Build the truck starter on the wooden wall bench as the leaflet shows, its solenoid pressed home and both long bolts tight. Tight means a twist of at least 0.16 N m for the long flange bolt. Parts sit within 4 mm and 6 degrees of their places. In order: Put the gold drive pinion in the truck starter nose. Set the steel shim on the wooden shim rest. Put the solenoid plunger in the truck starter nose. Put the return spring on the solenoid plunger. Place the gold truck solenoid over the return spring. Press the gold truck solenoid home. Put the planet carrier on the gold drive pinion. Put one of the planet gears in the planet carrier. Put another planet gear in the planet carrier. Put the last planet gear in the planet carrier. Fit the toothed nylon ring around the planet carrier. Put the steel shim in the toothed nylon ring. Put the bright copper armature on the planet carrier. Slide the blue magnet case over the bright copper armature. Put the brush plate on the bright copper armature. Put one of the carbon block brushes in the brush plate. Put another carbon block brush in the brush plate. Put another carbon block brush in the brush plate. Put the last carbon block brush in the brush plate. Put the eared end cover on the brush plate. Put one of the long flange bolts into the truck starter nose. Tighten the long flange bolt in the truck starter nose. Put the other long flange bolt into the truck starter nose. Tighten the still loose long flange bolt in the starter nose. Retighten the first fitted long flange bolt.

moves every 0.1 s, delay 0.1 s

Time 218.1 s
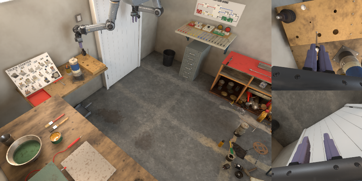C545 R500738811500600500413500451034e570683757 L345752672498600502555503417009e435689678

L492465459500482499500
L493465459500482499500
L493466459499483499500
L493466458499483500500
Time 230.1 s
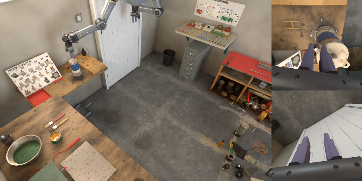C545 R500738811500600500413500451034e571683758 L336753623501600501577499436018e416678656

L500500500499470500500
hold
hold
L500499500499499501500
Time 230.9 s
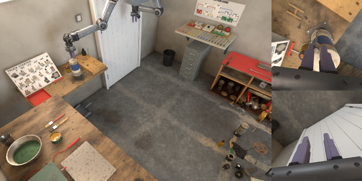C545 R500738811500600500413500451034e570683757 L336753623500600500592500461010e418679659

hold
hold
L501500500500504500500
L500500500500523500500
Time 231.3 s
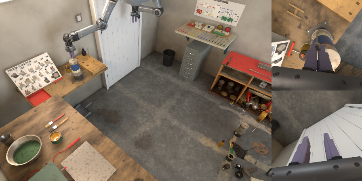C545 R500738811500600500413500451034e570683757 L336753623500600500592500460009e418679659

L500500500500542500500
L501500500500551500500
L501500500499553500500
L501500500499553499500
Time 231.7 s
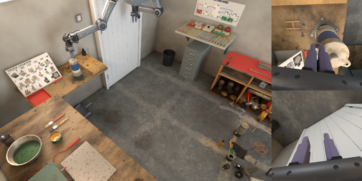C545 R500738811500600500413500451034e570683757 L336753623499600500551501414009e417678656

L501500499500553499500
L501500499500553499500
L501500499499553500500
L501500499499553500500
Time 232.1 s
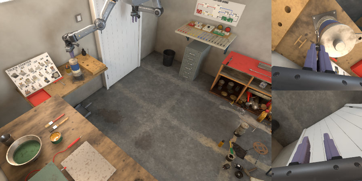C545 R500738811500600500413500451034e570683757 L336753624499600500464500407009e415673647

L501500499499553500500
L501500499499553500500
L501500498499553500500
L500500498499553500500
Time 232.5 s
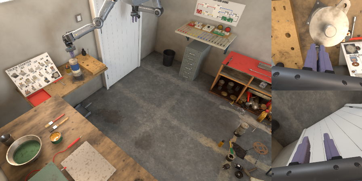C545 R500738811500600500413500451034e570683757 L336753624499600501412500452009e412668641

L500500498499553500500
L500500498499553500500
L500500498499553500500e494490493
L500500498499553500500
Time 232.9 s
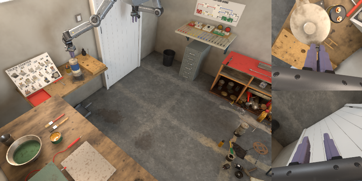C545 R500738811500600500413500451034e570683757 L337753624500600501405500530009e408661636

L500500498499553500500
L499500498499554500500
L499500498499553501500
L499500499499553501500
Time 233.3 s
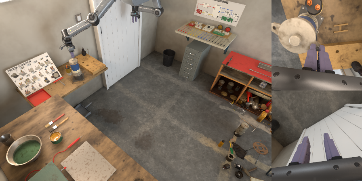C545 R500738811500600500413500451034e571683758 L337753624500600500465500594009e405656633

L499500499499553500500e496493498
L499500499500553500500
L499500499500553500500
L499499499500552500500
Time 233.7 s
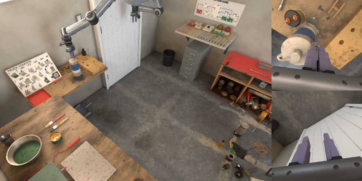C545 R500738811500600500413500451034e570683757 L337753623500600500535500594009e403653632

L499499500500549500500
L499499500500531500500
hold
hold
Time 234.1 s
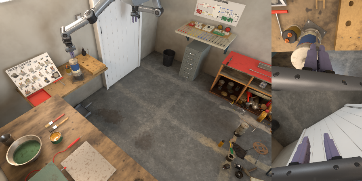C545 R500738811500600500413500451034e570683757 L337753623500600500580500560009e401650631

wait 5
L499498500500500500510
L499498500500500501509
hold
L499498500500500500500
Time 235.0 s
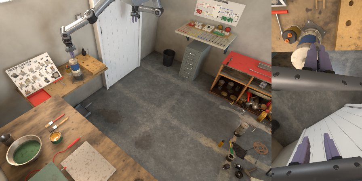C545 R500738811500600500413500451034e570683757 L337753623500600500580500560009e402650630

L499499500
hold
L501501500500488500500
L500500500500467500500e504508503
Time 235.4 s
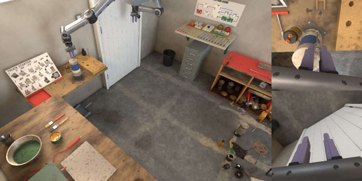C545 R500738811500600500413500451034e570683757 L336752623500600500580500560018e401649631

L500500500500453500500
L501501501500448500500
L500501500500447500500
L500501500500447500500
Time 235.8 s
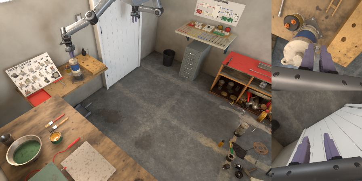C545 R500738811500600500413500451034e570683757 L336752623500600500519500598018e404654632

L500500500500448500500e507511504
L501500500500448500500
L501500500500447500500
L499500499500447500500
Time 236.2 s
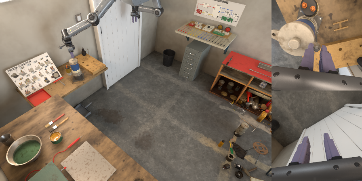C545 R500738811500600500413500451034e570683757 L337752623500600500442500582018e406658634

L500500500500448500500
L500500501500448500500e508513507
L500500500500448500500
L500500500500447500500
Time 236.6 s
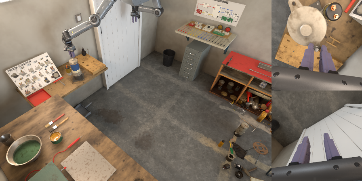C545 R500738811500600500413500451034e571683758 L336752623500600500401500515018e409663637

L499500500499447500500
L500500500500448500500e509515513
L500501500500448500500
L500501500500448500500
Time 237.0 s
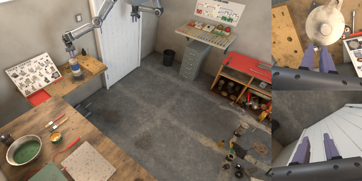C545 R500738811500600500413500451034e571683758 L336752623500600500415500447018e411667640

L499500500500448500500
L500500500499448500500
L500500500499448500500
L500500500500448500500
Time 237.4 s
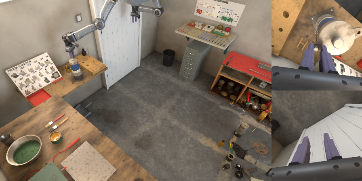C545 R500738811500600500413500451034e570683757 L336752623500600500489500401018e415675649

L500500500500448500500
L500500500500447500500
L500500501499448500500
L500500500499449500500
